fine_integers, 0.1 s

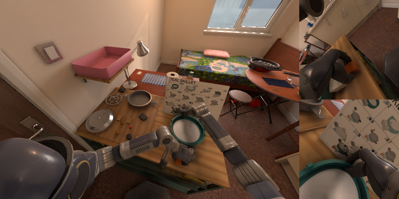R 629 -91 52, 0 -1 -100, 97 23 0, 3, tips 16 41 124, 26 59 126, 8 59 125, -10 40 58, -21 40 52. L 325 -88 26, 4 0 -100, 7 100 0, 30, tips 16 -21 124, 25 -67 125, 7 -66 126, -10 -43 56, -22 -42 51. Base. Camera 114 24 675, 69 21 -69, 30 -96 0
62946,-9084,5193,19468,24586,-49,277,1590,4124,12351,2578,5855,12619,760,5946,12533,-994,4038,5783,-2117,3955,5244,32548,-8831,2578,1028,31016,-8,3024,1636,-2129,12409,2461,-6662,12526,707,-6643,12559,-981,-4309,5578,-2195,-4156,5062,0,0,0

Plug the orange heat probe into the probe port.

62567,-8974,5206,19469,24650,-123,0,1762,6150,11435,2116,4143,11911,581,4499,11824,-955,4134,5699,-2091,4025,5151,32743,-8726,2614,1002,30974,3,1560,1533,-4711,11632,2168,-5293,12090,613,-5408,12068,-990,-4327,5551,-2161,-4158,5062,-14,3,1
